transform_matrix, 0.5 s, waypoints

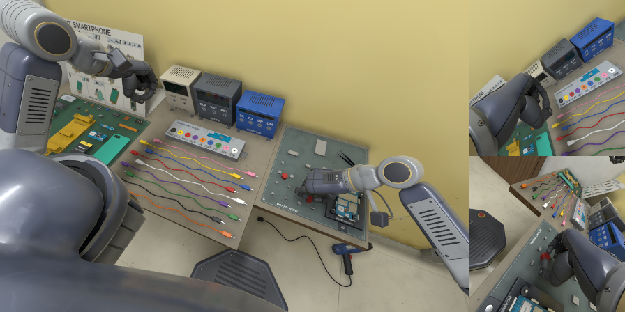R 382 -102 23, 0 3 -100, -9 100 3, 5, tips 19 32 106, 18 61 109, 7 43 68, -10 40 61, -21 40 55. L 391 394 236, 0 0 -100, -100 0 0, 0, tips 18 -42 103, 19 -52 106, 6 -44 66, -10 -42 58, -22 -41 53. Base. Camera 99 28 567, 52 21 -83, 37 -93 0
right matrix: -0.996 -0.087 0.001 0.382 -0.087 0.996 0.027 -0.102 -0.004 0.027 -1.000 0.023; gripper: 0.005; thumb: 0.019 0.032 0.106; index: 0.018 0.061 0.109; middle: 0.007 0.043 0.068; ring: -0.010 0.040 0.061; little: -0.021 0.040 0.055
left matrix: -0.004 -1.000 0.001 0.391 -1.000 0.004 -0.001 0.394 0.001 -0.001 -1.000 0.236; gripper: 0.000; thumb: 0.018 -0.042 0.103; index: 0.019 -0.052 0.106; middle: 0.006 -0.044 0.066; ring: -0.010 -0.042 0.058; little: -0.022 -0.041 0.053
base: 0.000 0.000 0.000

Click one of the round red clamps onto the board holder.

right matrix: -1.000 0.005 -0.002 0.374 0.005 1.000 0.027 -0.174 0.002 0.027 -1.000 0.038; gripper: 0.000; thumb: 0.020 0.053 0.093; index: 0.023 0.039 0.093; middle: 0.007 0.043 0.064; ring: -0.009 0.041 0.058; little: -0.021 0.041 0.052
left matrix: -0.004 -1.000 0.001 0.390 -1.000 0.004 0.000 0.393 0.000 -0.001 -1.000 0.236; thumb: 0.018 -0.041 0.104; index: 0.020 -0.053 0.106; middle: 0.006 -0.045 0.060; ring: -0.010 -0.044 0.054; little: -0.022 -0.042 0.050
